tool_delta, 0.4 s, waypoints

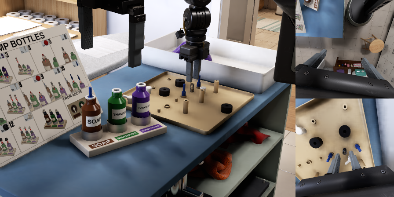R 172 590 1532, 0 100 0, 67 0 74, 29. L -57 245 751, 0 100 0, 71 0 -71, 110. Base. Camera 650, 1 40 91, 100 -3 0

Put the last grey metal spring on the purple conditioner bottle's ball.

R499500521 L500500500 B500500500
